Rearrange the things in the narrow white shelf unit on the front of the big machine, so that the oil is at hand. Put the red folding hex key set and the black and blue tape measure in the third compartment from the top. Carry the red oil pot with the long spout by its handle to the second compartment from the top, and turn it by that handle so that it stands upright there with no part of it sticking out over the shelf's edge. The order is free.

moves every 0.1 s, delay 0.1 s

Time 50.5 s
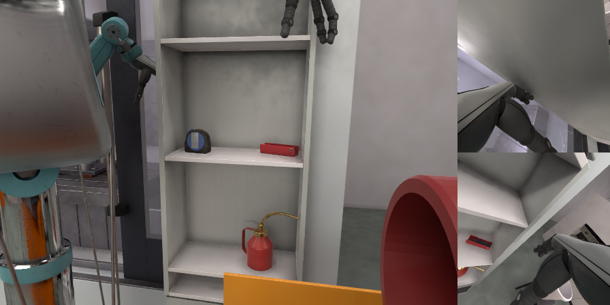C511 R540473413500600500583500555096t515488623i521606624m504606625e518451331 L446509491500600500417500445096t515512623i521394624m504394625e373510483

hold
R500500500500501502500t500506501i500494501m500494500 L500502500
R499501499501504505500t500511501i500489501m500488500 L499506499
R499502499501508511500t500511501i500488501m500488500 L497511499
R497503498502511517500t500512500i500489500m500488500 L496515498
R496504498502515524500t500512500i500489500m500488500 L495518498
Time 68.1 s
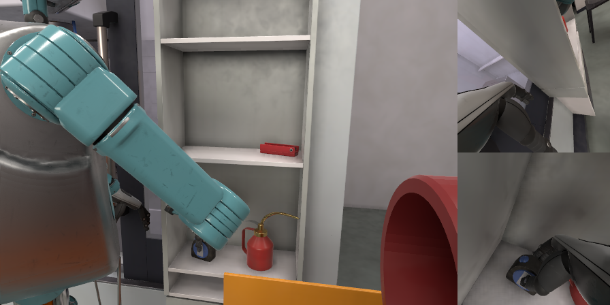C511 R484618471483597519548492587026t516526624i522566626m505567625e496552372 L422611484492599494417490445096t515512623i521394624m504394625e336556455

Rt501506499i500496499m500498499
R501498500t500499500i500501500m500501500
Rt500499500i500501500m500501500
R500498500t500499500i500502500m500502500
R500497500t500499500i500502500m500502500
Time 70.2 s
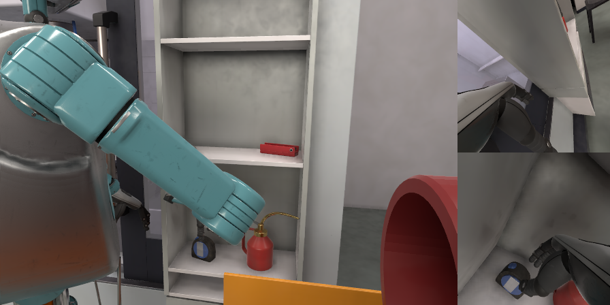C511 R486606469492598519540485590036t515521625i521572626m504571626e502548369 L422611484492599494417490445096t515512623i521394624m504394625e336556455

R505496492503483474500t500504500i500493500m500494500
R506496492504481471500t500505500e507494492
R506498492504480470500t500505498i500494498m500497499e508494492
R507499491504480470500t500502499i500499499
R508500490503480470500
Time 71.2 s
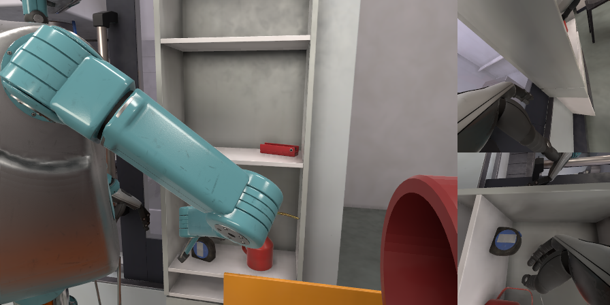C511 R497603461560562550450480584019t515530624i521563625m504564626e508544359 L422611484492599494417490445096t515512623i521394624m504394625e336556455

R512505498502485478500
R512506502501488482500
R513507507501491486500
R512508511501494492500
R511507511500497497500
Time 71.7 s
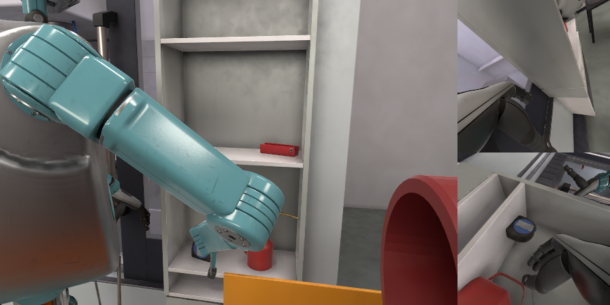C511 R503606463564540566429499570019t515530624i521563625m504564626e508544357 L422611484492599494417490445096t515512623i521394624m504394625e336556455

R508504508e499500509
R504501505
hold
hold
hold
R505502504
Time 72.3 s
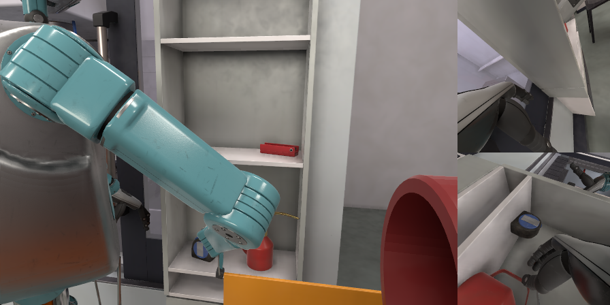C511 R506607466564539567428500569019t515530624i521563625m504564626e507545360 L422611484492599494417490445096t515512623i521394624m504394625e336556455

R509505508500499500500
R511506512
R512506513
R511504512
R508503509
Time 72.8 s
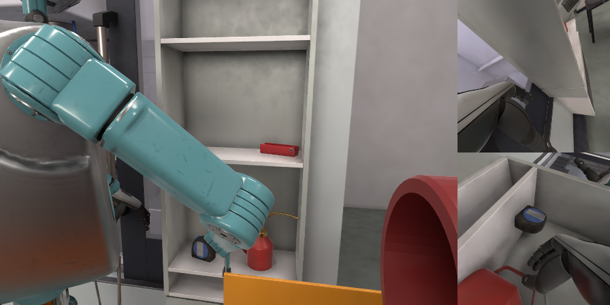C511 R510609470563539567427500568019t515530624i521563625m504564626e505546364 L422611484492599494417490445096t515512623i521394624m504394625e336556455

hold
R501501501
hold
hold
R501500499t500502500i500498500m500496499
R502500498t500504500i500496500m500494499
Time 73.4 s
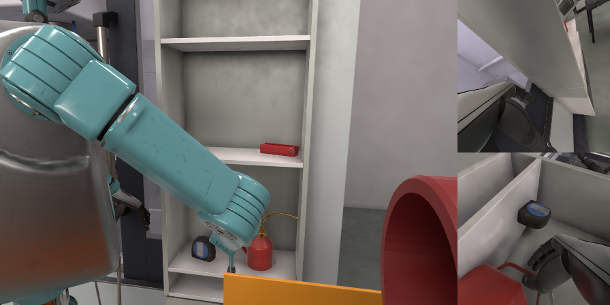C511 R512610472563539567427500568019t515530624i521563625m504563626e504546366 L422611484492599494417490445096t515512623i521394624m504394625e336556455

R502500498
R502500498t500503500i500496500m500495500
Rt500503500i500496500m500496500
Rt500503500i500496500m500496500
Rt500503500i500495500m500495500
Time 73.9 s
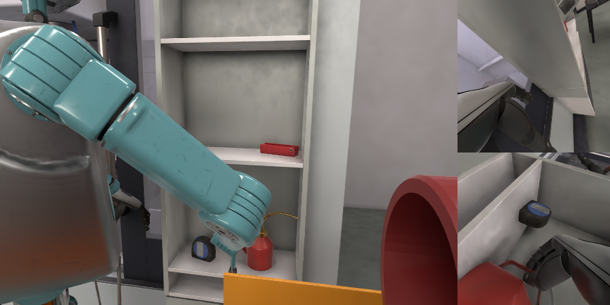C511 R513610471563539567427500568007t516535624i521557625m504555625e504546365 L422611484492599494417490445096t515512623i521394624m504394625e336556455

Rt500503500i500495500m500500501
Rt499503500i500495500m500501500
R500500500499500499500i500499500
R500499501495500494500t501512496i499491496m500494497
R499498502491500490500t503524489i499483491m501489495
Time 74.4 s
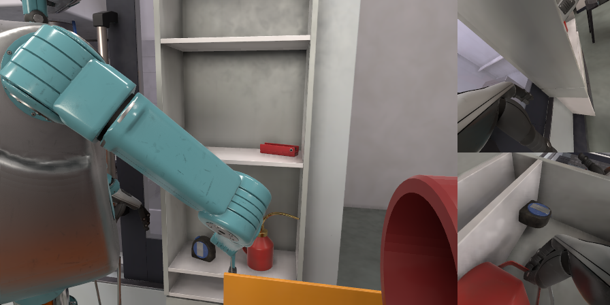C511 R513610471564539566427502569001t515538624i521553626m504555625e504546365 L422611484492599494417490445096t515512623i521394624m504394625e336556455

R496497503488499487500t505533482i498476487m501487494
R494496503487499486500m501490495
R495495503486500485500
R494493503486501486500t501532482i499476487
R493491503488501488500m500494497e501475527
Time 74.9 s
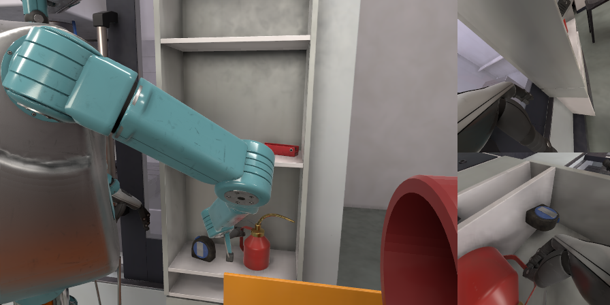C511 R511608472572537559431533564000t520540623i521553625m505547623e509535375 L422611484492599494417490445096t515512623i521394624m504394625e336556455

R492489503491501491500e499484517
R491488504495500495500t497532483i498473486m499498499e500490509
R492488504e500494504
R495492502t495530483i498471484m500501501
Rt493528485i498471485m501497498
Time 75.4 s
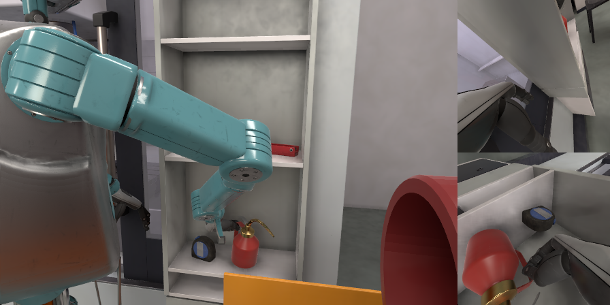C511 R507603474576535555435547560000t523542623i521556626m504544621e509528383 L422611484492599494417490445096t515512623i521394624m504394625e336556455

hold
hold
R502496495497500498500t491528485i498471484e504497497
R503492489495499497500e509494491
R505485482493498497500e514488486
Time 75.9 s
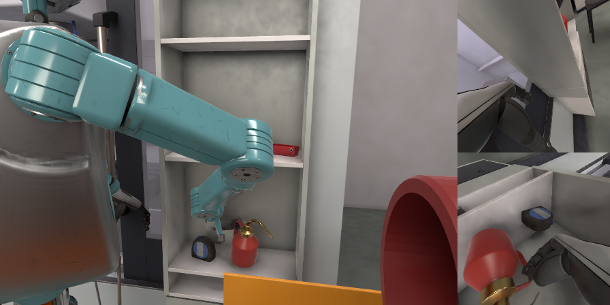C511 R508602473576535554436549559000t523542623i521555626m506543620e510527383 L422611484492599494417490445096t515512623i521394624m504394625e336556455

R505479477492498497500t490528484e516479484
R507472471493498497500t489528484i498473485m499499500e519470482
R507467468495499498500i498471484e520465478
R508463466t488528484i498472485e519465473
R508461467e517465469
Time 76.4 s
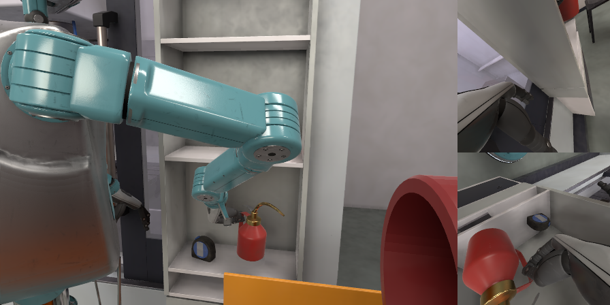C511 R511589459576538553436557552000t523542623i521555626m505542620e518516373 L422611484492599494417490445096t515512623i521394624m504394625e336556455

R507460467e514466467
R506459468t487528484m500499499e511466465
R506458469e507464466
R505457471500500499500e504462466
R503455474500499499500t486528484i498473486e500461468
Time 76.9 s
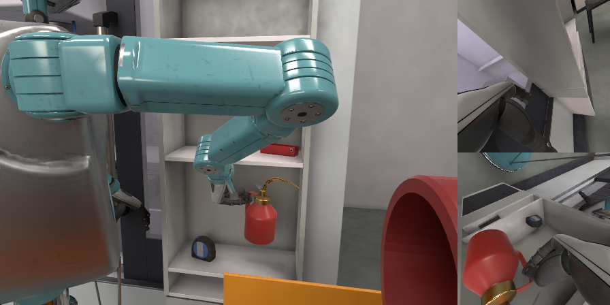C511 R514568442576538553436557552000t522542623i521555626m504542620e525499355 L422611484492599494417490445096t515512623i521394624m504394625e336556455

R502454478499499500500e496459470 Le500500500
R500451485499499500500e493457476
R498449494499498500500e489456485
R494449504500497500500e486453495
R490450511500496500500e484453501
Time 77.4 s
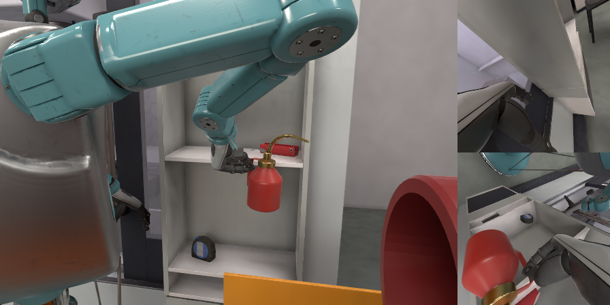C511 R514543434574538555434557550000t522542623i521555626m504542620e522478341 L422611484492599494417490445096t515512623i521394624m504394625e336556455

R484453514499495499500e482455507
R479456516499494499500e480458510
R475462521500492499500e479462515
R473469527500490500500e480468521
R472478533499488500500e482475528
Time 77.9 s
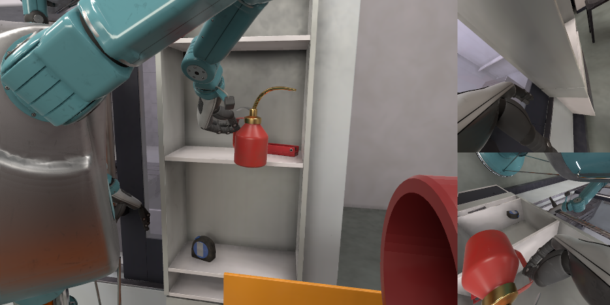C511 R503521443567537564429557542000t522542623i521555626m504543620e513457344 L422611483492599494417490445096t515512623i521394624m504394625e336556455

R473485538500486500500e483480533
R474492541500485499500e483485538
R476496542500485499500e480486540
R478499540500486500500e478488539
R481500537500487500500e479492536
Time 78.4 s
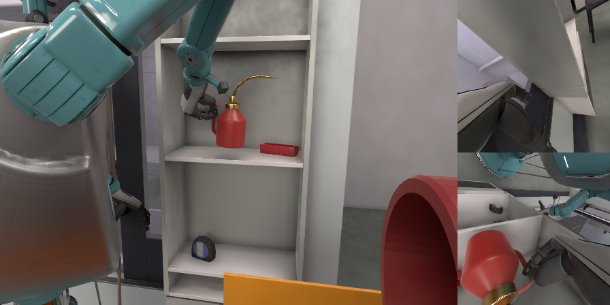C511 R489516464549538578421557523000t522542623i521555626m504543620e504447362 L422611484492599494417490445096t515512623i521394624m504394625e336556455

R485502533501488499500e500512528
R489503528501489499500e518530520
R494505520499492500500e521533514
R496506514499494499500t486528484i498472485e514525511
R497507507e506513507
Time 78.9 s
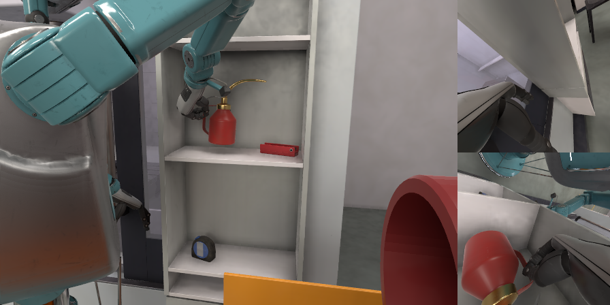C511 R483518480534538586417556508000t522542623i521555626m504543621e506455375 L422611484492599494417490445096t515512623i521394624m504394625e336556455

R498508502e500503504
Re498499502
R500502499
hold
hold
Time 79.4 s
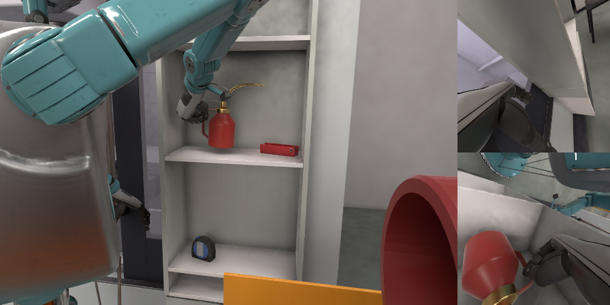C511 R482520481533538586418556507000t522542623i520555626m504543621e507458377 L422611484492599494417490445096t515512623i521394624m504394625e336556455

R500499500
hold
hold
R500503501499500497500
R500506501498500495500
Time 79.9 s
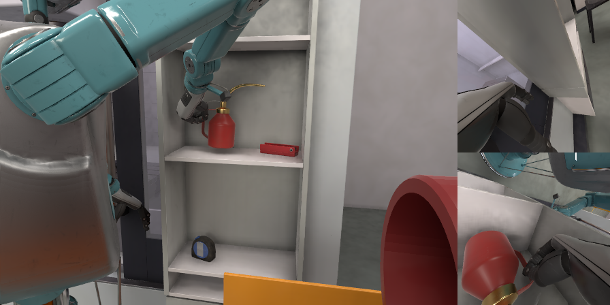C511 R482521481533538586418557507000t522542623i520555626m504543621e507458378 L422611484492599494417490445096t515512623i521394624m504394625e336556455

R500508502497500496500e498503507
R500508501498500497500e502507505
R500509500499500498500e503508504
R499507500
R499504500
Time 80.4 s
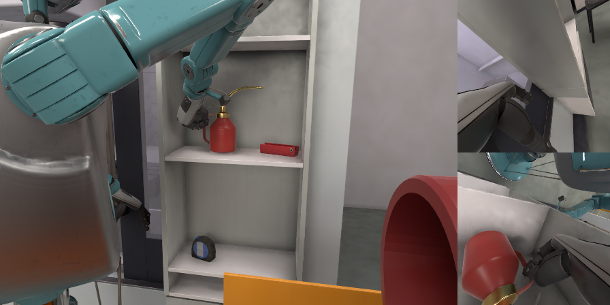C511 R483525481535539585421561505000t522542623i520555626m504543621e507460380 L422611484492599494417490445096t515512623i521394624m504394625e336556455

hold
hold
R500501499500500500500t492522489i499478489
Rt495508497i500492497m500499499
R500502499t500499500i500501500m500501500
Ri500502500m500502500
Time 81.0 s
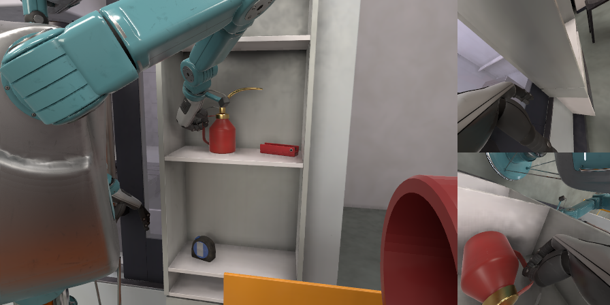C511 R482526481535538586421560505000t522540623i520556626m504543621e507460381 L422611484492599494417490445096t515512623i521394624m504394625e336556455

R500503498t499499499i500502500m500502500e503504500
R500503498t499499499i500502500m500503500e505507499
R500503497t498495500i500505500m499508502e506507497
R499502496t495490501i500508499m499515503e505506497
R499500494t495492501i501506499m500514503
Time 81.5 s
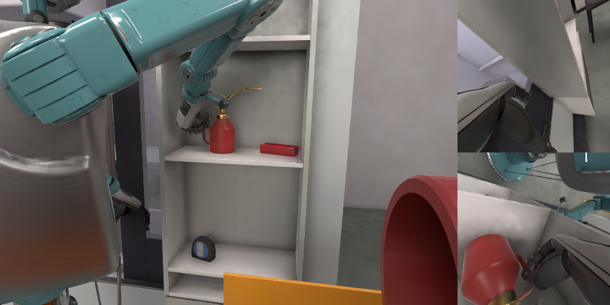C511 R482527480535539585421561505006t521535623i520561626m504550622e509463380 L422611484492599494417490445096t515512623i521394624m504394625e336556455

R499499491t496497501i501502500m500510503
R498498488
R497497485t499500500m500502501
R496497483t499500500i500499500
R496498484
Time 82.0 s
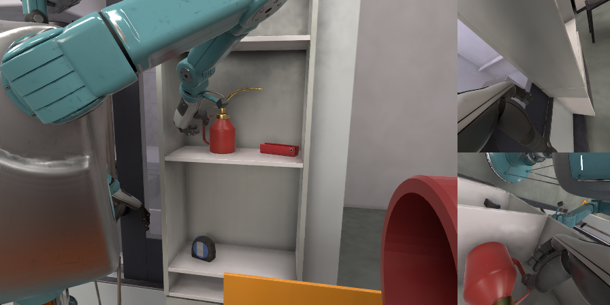C511 R481526474535539585421561505019t516530624i521565626m504563625e510462376 L422611484492599494417490445096t515512623i521394624m504394625e336556455

R497499490
hold
hold
hold
R501498497500503503500t500495500i500505500m500506500
R503496493500506506500t500489500i500511500m500512500
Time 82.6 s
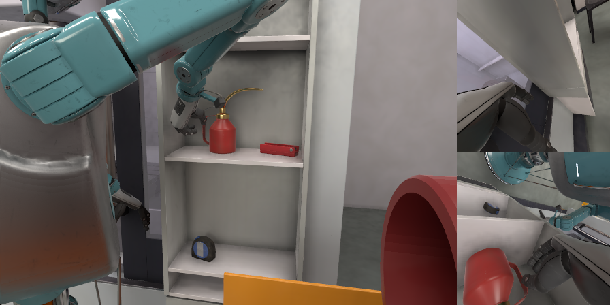C511 R480526471535539585421561505019t515530624i521564626m504563625e511461373 L422611484492599494417490445096t515512623i521394624m504394625e336556455

R506494489500511511500t500485500i500515500m500516500
R509492486499515515500t500484500i500515500m501515500
R513490483499520519500
R517490481500523522500
R520492481500525523500
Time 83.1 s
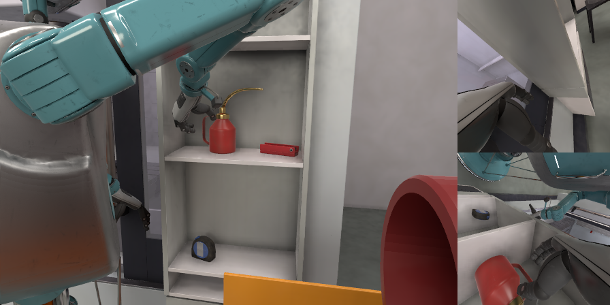C511 R484523465544548576413543523057t515511624i521583626m504583625e515464364 L422611484492599494417490445096t515512623i521394624m504394625e336556455

R522494483500526524500
R523495484500526524500
R525496485500526523500
R526498487500526523500e505512479
R526500490500526523500e503510484
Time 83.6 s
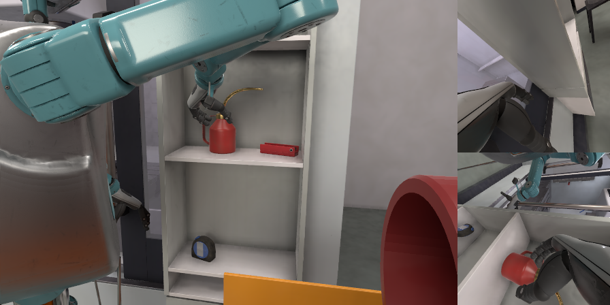C511 R496520455550568554423506563060t515509624i521584626m505584625e521473350 L422611484492599494417490445096t515512623i521394624m504394625e336556455

R527502492499526523500
R528503494499527522500
R529504496499527522500
R529505497499527522500
R529505499499526522500
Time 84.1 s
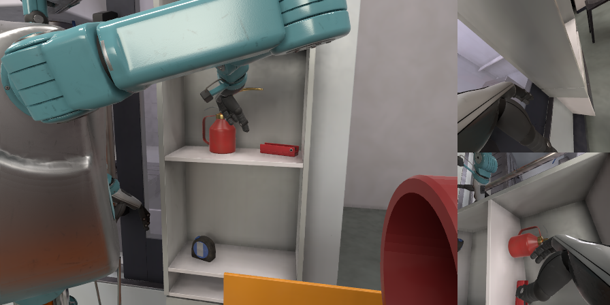C511 R510522449538587532463482591060t515509624i521584626m505584625e522478344 L422611484492599494417490445096t515512623i521394624m504394625e336556455

R529505500499526522500e501504501
R530506502499527522500e501503503
R529505504499527522500e501503507
R528505509499525521500
R527504513499523519500
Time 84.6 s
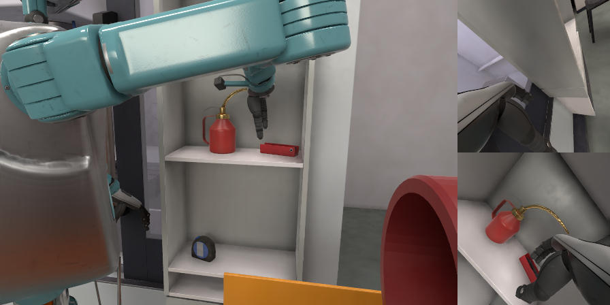C511 R524525449512598518518480596060t515509624i521584626m505584625e523481345 L422611484492599494417490445096t515512623i521394624m504394625e336556455

R525505519499520516500
R524504524499516512500
R520505527500510507500
R516506527500505503500
R511508521
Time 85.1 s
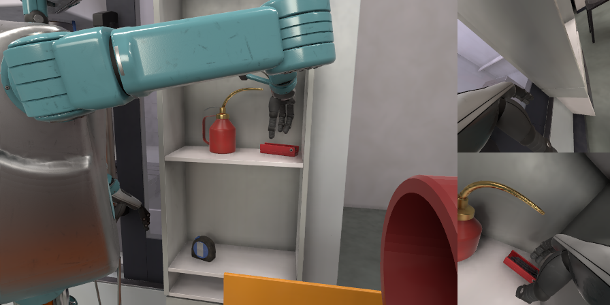C511 R536528459491598516552491585060t515509624i521584626m505584625e523484358 L422611484492599494417490445096t515512623i521394624m504394625e336556455

R507508515
R503505507
hold
hold
hold
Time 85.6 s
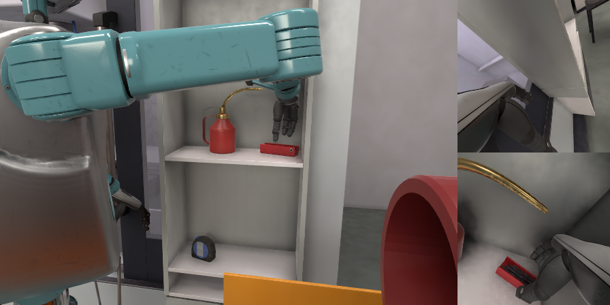C511 R539531466490598516553491584060t515509624i521584626m505584625e522486365 L422611484492599494417490445096t515512623i521394624m504394625e336556455

R500506501e500500502
R500513502500499500500e500504502
R499518502e500505501
R499519502500499500500e500507501
R498517502
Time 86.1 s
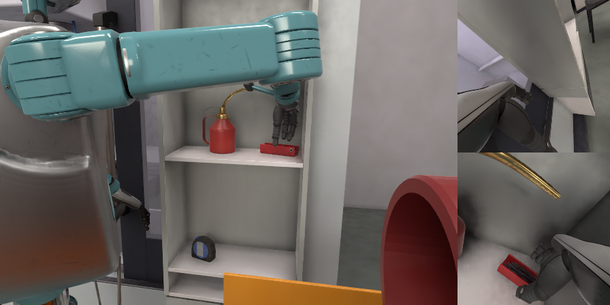C511 R539535466490598516552491585060t515509624i521584626m505584625e522487365 L422611484492599494417490445096t515512623i521394624m504394625e336556455

R499513502
R499507501
hold
R500500500
hold
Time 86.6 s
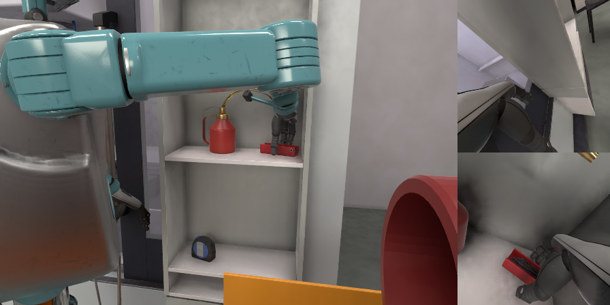C511 R539540467490598516552491585060t515509624i521584626m505584625e522490366 L422611484492599494417490445096t515512623i521394624m504394625e336556455

hold
Rt500506500i500496500m500495500
hold
Rt500506500i500496500m500495500
Rt500504500i500495500m500495500
Rt500504500i500494500m500495500
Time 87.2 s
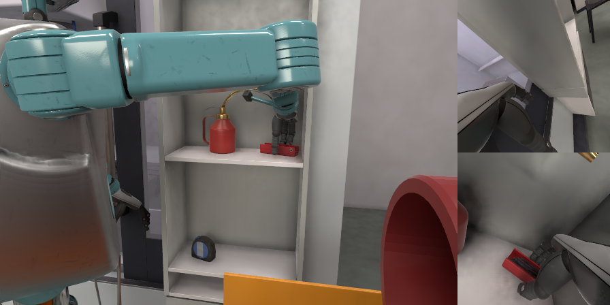C511 R539540467490598516552491585049t515515624i521580626m505579625e522490366 L422611484492599494417490445096t515512623i521394624m504394625e336556455

Rt500504500i500494500m500495500
Rt500504500i500494500m499495500
Rt500504500i500493500m499495500
Rt500504500i500493500m500495500
Rt500504500i500493500m500495500
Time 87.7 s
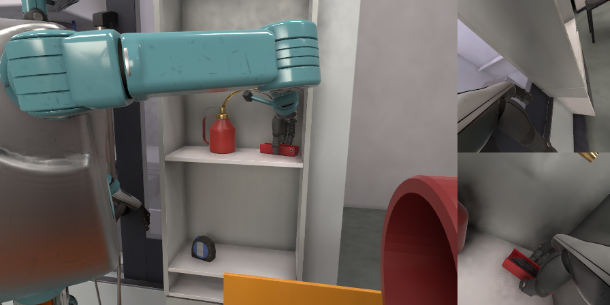C511 R539540467490598516552491585034t515521624i521570626m504570625e522490366 L422611484492599494417490445096t515512623i521394624m504394625e336556455

Rt500501500i500499499m500495500
Rt500502500i500496499m500499500
Rt501516496i499488496m500496498
Rt502530491i499480494m501492497
Rt504538485i499475490m501488495
Ri499475490
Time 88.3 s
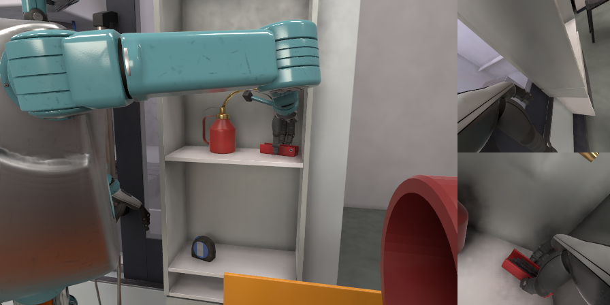C511 R539540467490598516552491585028t515523624i521566625m504567625e522490366 L422611484492599494417490445096t515512623i521394624m504394625e336556455

R500499500i499474490m500487495
R500497500
R500494500
R500490500
R500488500
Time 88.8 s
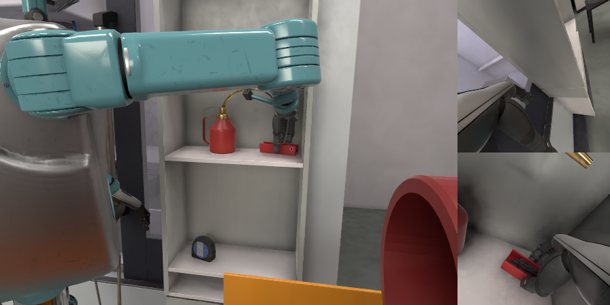C511 R539539467490598516552491585028t515523624i524565625m505567625e522489366 L422611484492599494417490445096t515512623i521394624m504394625e336556455

R500487500
R500490500
R500494500
hold
Rt506537485
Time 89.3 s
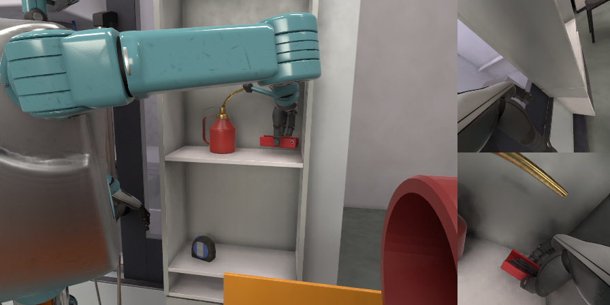C511 R539535467490598516552491585028t515523624i524565625m505567625e522487366 L422611484492599494417490445096t515512623i521394624m504394625e336556455

hold
R499500499
R497499493
R494498485
R490497473500499501500
